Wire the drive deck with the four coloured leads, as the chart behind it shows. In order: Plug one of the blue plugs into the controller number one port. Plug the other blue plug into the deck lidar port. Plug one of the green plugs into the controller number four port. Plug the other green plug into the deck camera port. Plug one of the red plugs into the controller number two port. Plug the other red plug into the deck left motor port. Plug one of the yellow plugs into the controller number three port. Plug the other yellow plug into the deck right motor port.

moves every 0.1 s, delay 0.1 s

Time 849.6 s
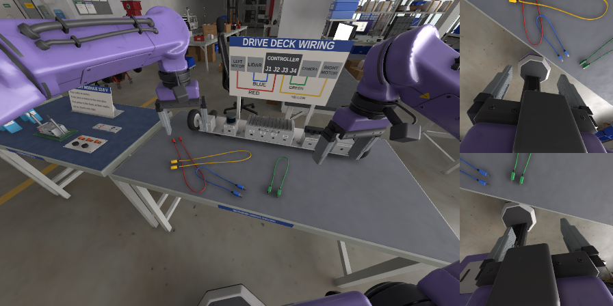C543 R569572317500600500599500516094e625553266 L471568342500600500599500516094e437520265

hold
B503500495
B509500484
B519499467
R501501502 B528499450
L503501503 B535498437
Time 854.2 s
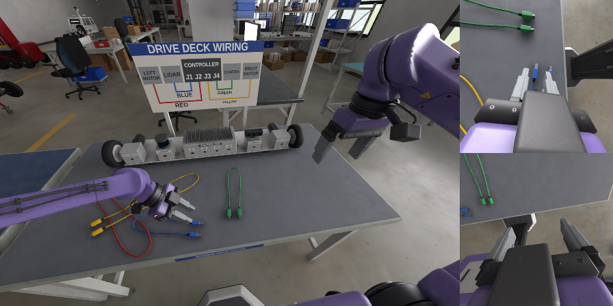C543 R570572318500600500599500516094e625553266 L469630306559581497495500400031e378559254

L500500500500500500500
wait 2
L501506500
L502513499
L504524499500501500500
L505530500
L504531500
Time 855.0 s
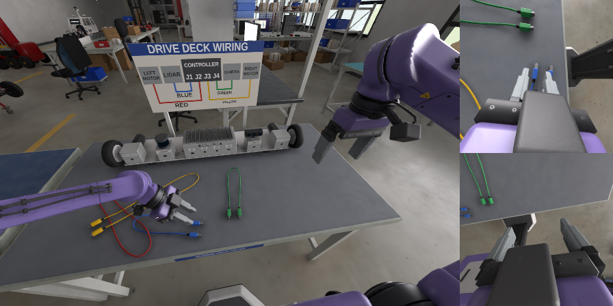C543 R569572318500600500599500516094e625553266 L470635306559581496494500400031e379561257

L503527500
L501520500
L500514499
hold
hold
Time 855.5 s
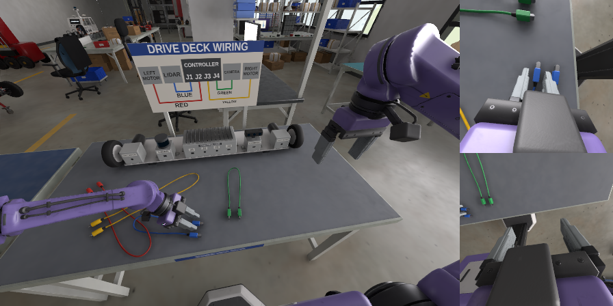C543 R570572318500600500599500516094e625553266 L471644306559581496494500400031e380563260

hold
L500503500500500500469
hold
hold
hold
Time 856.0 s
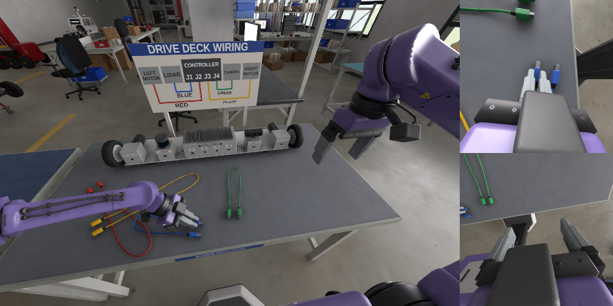C543 R570572318500600500599500516094e626553267 L471644306559581496494500400011e380564260

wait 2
L501497500
L500491501499500501500
L499481506496496501500
L496472511491491501500e500492497
L493468520485483499500e502490499
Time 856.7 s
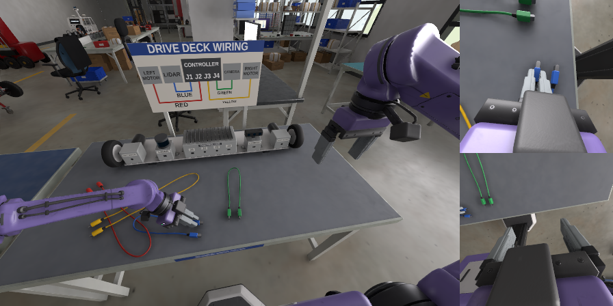C543 R570572317500600500599500516094e625553266 L470641306558581496496498400011e380561259

L490470527479476498500e505490503
L489476533475472496500e507492507
L489483536474469494500
L490490537474469491500
L489494537475468489500
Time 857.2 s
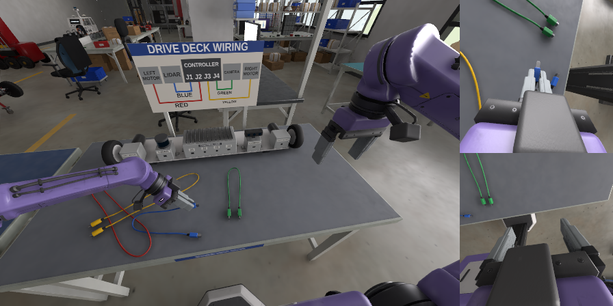C543 R569572317500600500599500516094e625553266 L466630319564576493530466411011e382559261

L489497536476469486500
L489497538478469484500
L490496538480469482500
L490495539481468480500
L489495540483468479500
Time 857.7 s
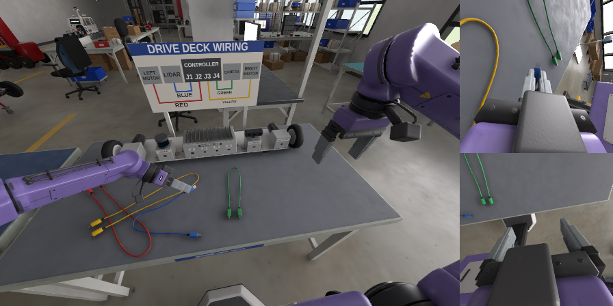C543 R570572318500600500599500516094e625553266 L462628334581559502551432448011e382565264

L488495541484468477500
L487494541487468476500
L486494542489468474500
L486493542492468474500
L484492544495468473500
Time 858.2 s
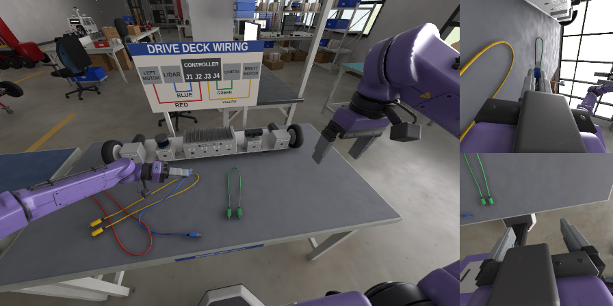C543 R570572318500600500599500516094e625553266 L457626352589533532538408488011e380576262

L483491545497469474500
L482490545499471475500
L483492538500476480500
L487493528501482485500
L492496516
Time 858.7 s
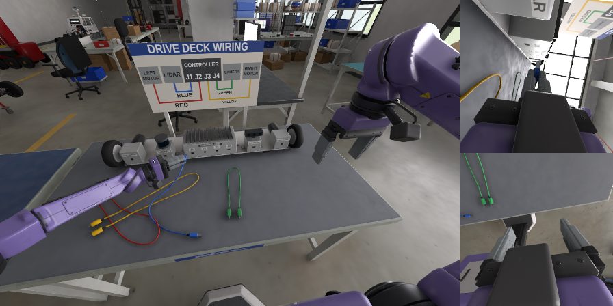C543 R570572318500600500599500516094e626553266 L450622370576505565506400501011e380590261

L497497507502495496500
hold
hold
L500500500500500500500
L500500500
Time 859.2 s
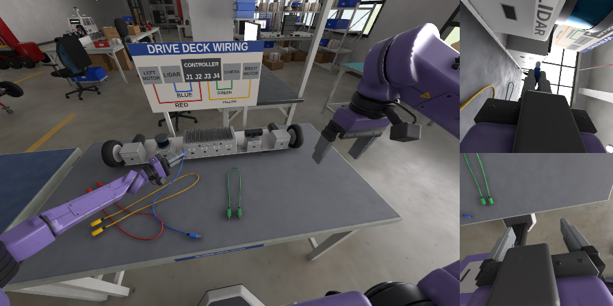C543 R570572318500600500599500516094e625553266 L449621373571500570500400500011e380593261

hold
L501500500
L504503500
L508508501500499500500
L514515502
L519520504500498500500
L519521506
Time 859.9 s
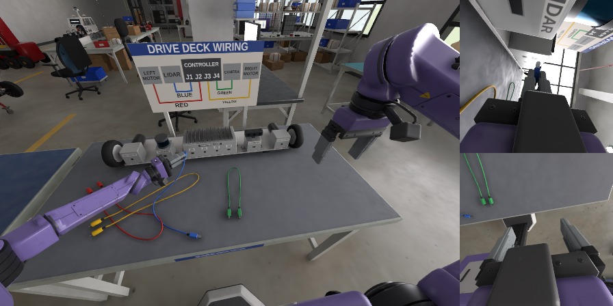C543 R570572318500600500599500516094e625553266 L452624373571500571500400500011e382596263

L517518507
L511513507500499500500
L506507506
hold
L500501502
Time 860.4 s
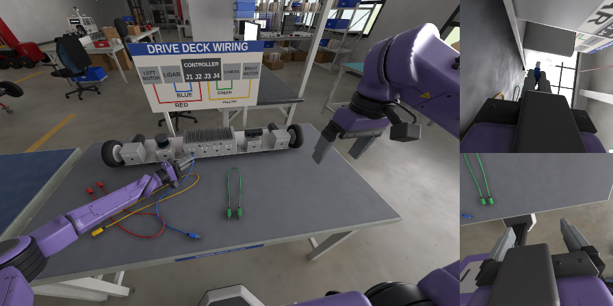C543 R569572318500600500599500516094e625553266 L457631376570500572500400500011e386600266

hold
hold
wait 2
L500499502
L500499504
L499499505
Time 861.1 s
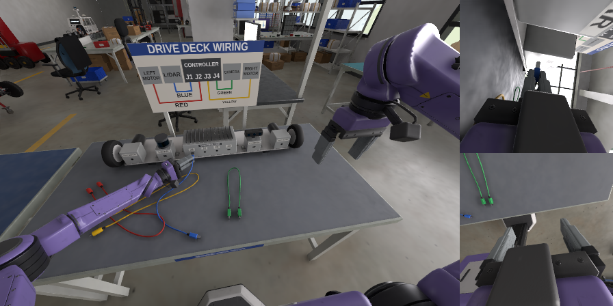C543 R570572318500600500599500516094e625553266 L457631377570500572500400500011e387600266

L499500506
L498500506
L499500506
L499500507
L499500508
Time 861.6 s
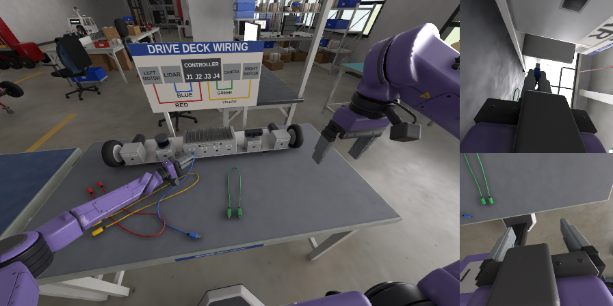C543 R570572318500600500599500516094e625553267 L457631379570500571500400500011e388600268

L499500509
L499500508
L498500510
L498500511
hold
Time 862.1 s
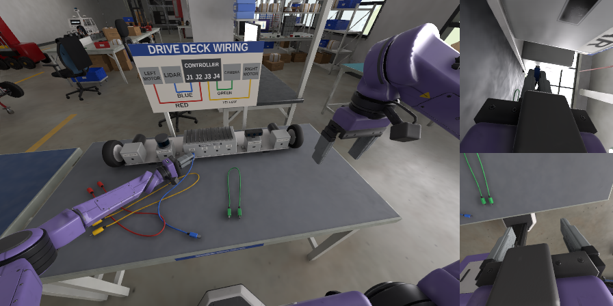C543 R569572318500600500599500516094e625553267 L457631381571500571500400500011e389599270

hold
L499500507
hold
hold
L500500503
L500500501500499500516
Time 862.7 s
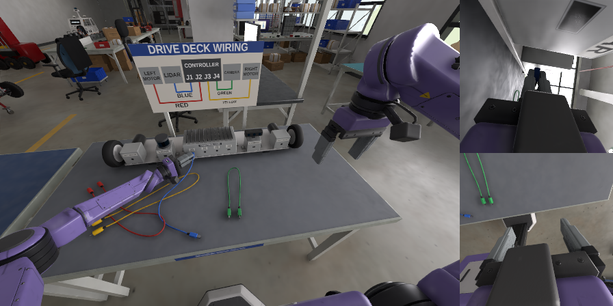C543 R569572318500600500599500516094e625553267 L457631382571500571500400500011e390599271

L500499500
hold
hold
L499500498
L496500496
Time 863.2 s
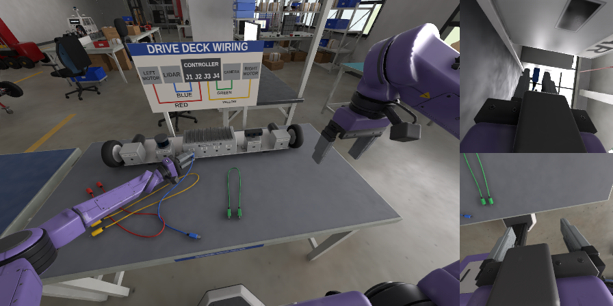C543 R569572318500600500599500516094e625553266 L457630381570500571500400500027e389599269

L492500492
L486497484
L483493477
L484482471
L490472468
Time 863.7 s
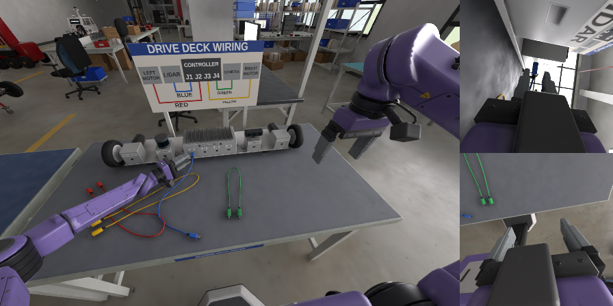C543 R570572318500600500599500516094e626553266 L451629374570500572500400500027e383598263

L498465466499504503500
L506467462499510507500
L512478458500519514500
L515492454500526520500
L516503453502532525500
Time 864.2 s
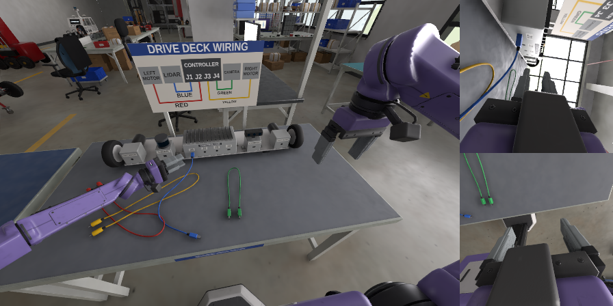C543 R569572318500600500599500516094e625553266 L453617358580510559513401499027e375583254

L514509454504534527503
L513511455506536528500
L511512456509536528500e508474511
L509511457512536527500
L508511458514536525500
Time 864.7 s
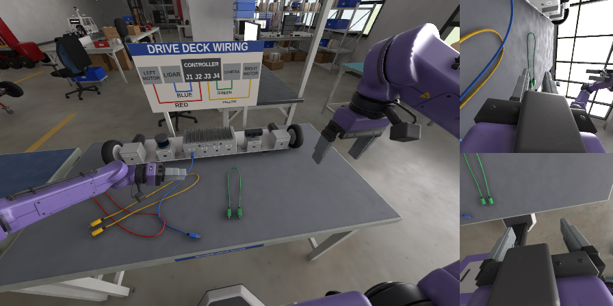C543 R569572318500600500599500516094e625553266 L459621339590540519544414474030e377570257

L508509459517536523500
L508509459519536522500
L508508460521536519500
L507508461523536517500
L507508462524535514500
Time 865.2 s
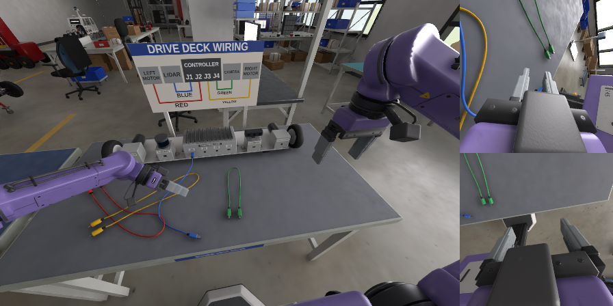C543 R569572318500600500599500516094e625553266 L462625322576564491541441430030e379563259

L507508463526535512500
L508507462527535509500
L508506462527535506500
L509506461527534503500e491505486
L510506461525532501500
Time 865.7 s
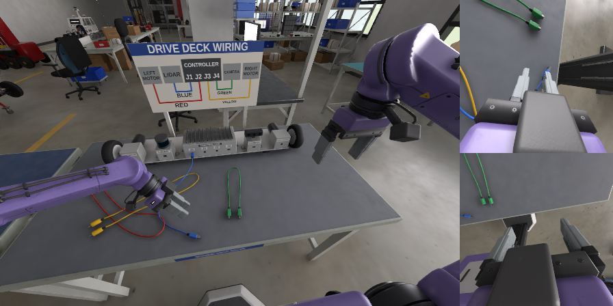C543 R569572318500600500599500516094e625553266 L465628306560579485503479402030e378561255

L509505467520525499500
L508503474514518498500
L505501485508510498500
hold
hold
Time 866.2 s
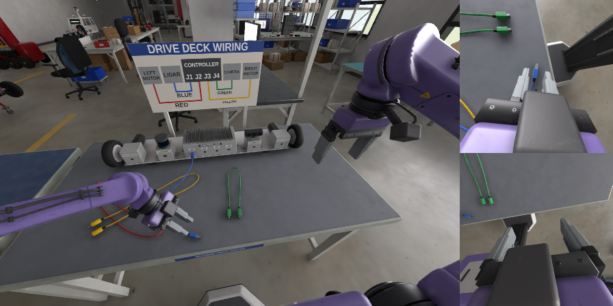C543 R569572318500600500599500516094e625553266 L469629296558581487477500403030e375563251

hold
L500507500499500501500
L501514499
L502524499
L503530498500501500500
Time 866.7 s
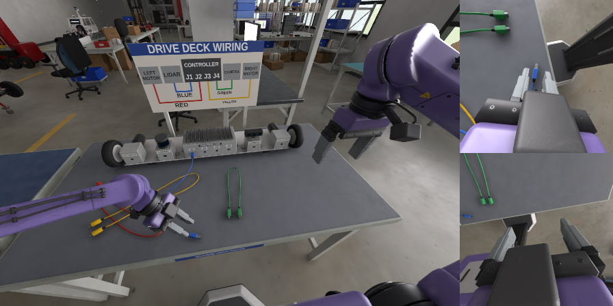C543 R569572318500600500599500516094e625553266 L469633296557581486477499403030e376564252

L502531499
L501528499
L500521499
L500514499
L500507500
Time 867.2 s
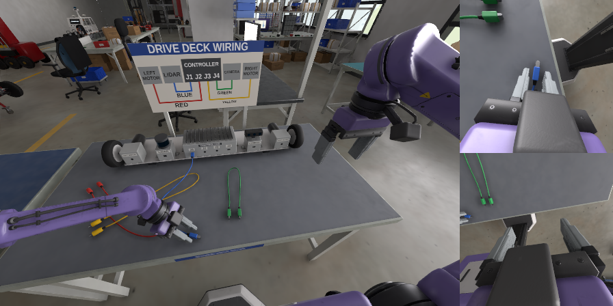C543 R570572318500600500599500516094e625553266 L469644295557581485476499403030e377567256

hold
hold
hold
L500502500500500501470
hold
hold
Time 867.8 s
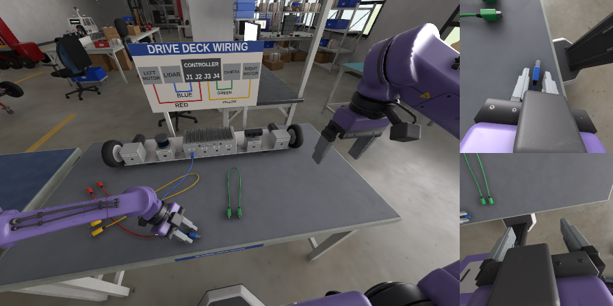C543 R570572318500600500599500516094e626553266 L469644295557581486476500403011e377567256

L500502500499500500500
hold
hold
hold
L500496500
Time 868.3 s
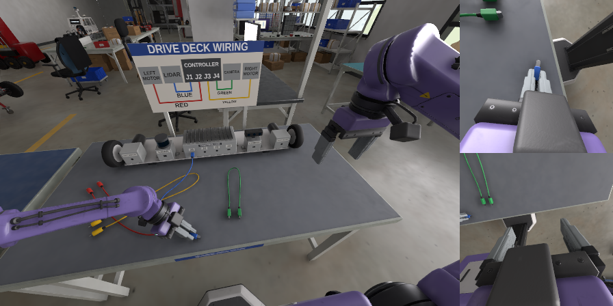C543 R569572318500600500599500516094e625553266 L469644295557581486476500403011e377567256

L499490501499498501500e498498496
L495478506496494501500
L490469513492488502500
L482466523485480502500
L476469530479474501500
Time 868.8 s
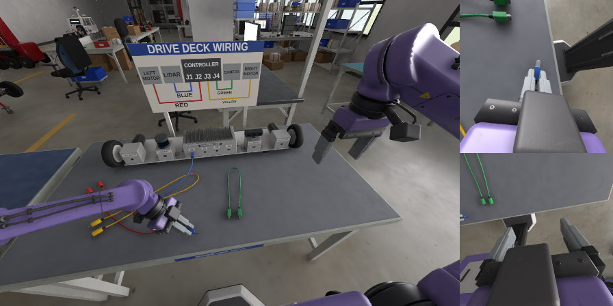C543 R569572318500600500599500516094e626553266 L467636299557581486488491401011e376564253

L472478536474469499500
L471485538473467497500
L471492539473466495500
L471495540474466492500
L472497540475466489500e498512502
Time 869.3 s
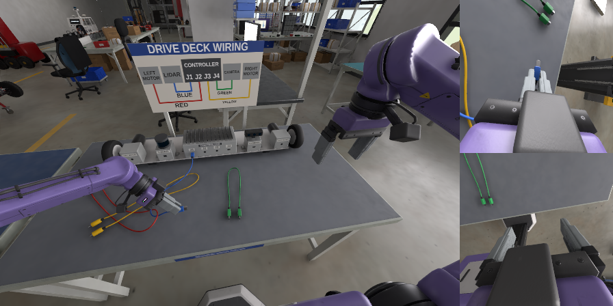C543 R570572318500600500599500516094e625553266 L455629314568572486531454417011e377562254

L472498541476465487500
L471497541478465484500
L471496543480465482500
L471494543482466480500
L471494544484466479500
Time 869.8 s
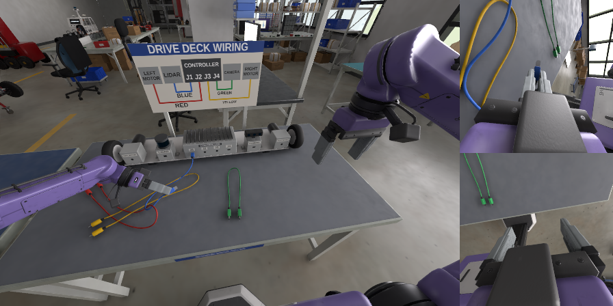C543 R570572318500600500599500516094e626553266 L443628332586552504548423458011e376569254

L470493545486466477500
L468493545488465475500
L467493546491465474500
L466492547493465473500
L464492548496466474500
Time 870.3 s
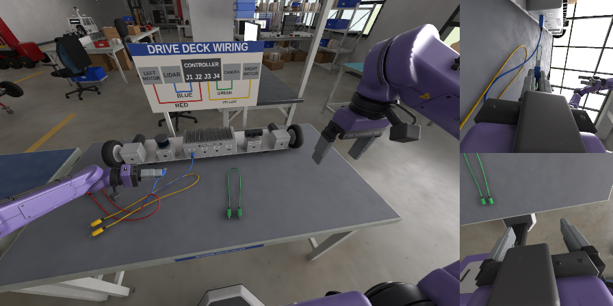C543 R570572318500600500599500516094e626553266 L429624351588523541528404494011e374577253

L463491547498468475500
L468492540501474480500
L476493529502481485500
L486496517502489492500
hold
